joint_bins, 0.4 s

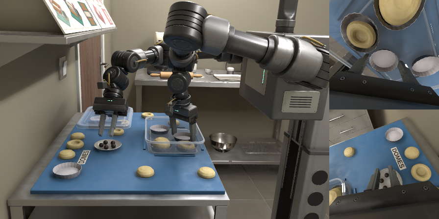R joints 88 -3 -95 49 -46 20 -112, 661 137 76, 9 68 -73, 99 -14 0, 24. L joints 107 8 -115 117 -54 10 59, 393 41 35, -13 -11 -99, 66 -75 0, 81. Torso joints 740. Base. Camera 531 1061 430, -6 -96 -28, -100 5 4

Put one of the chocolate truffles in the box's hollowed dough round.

128 129 128 129 128 127 128 49 128 128 128 128 128 128 128 189 128 128 128 128
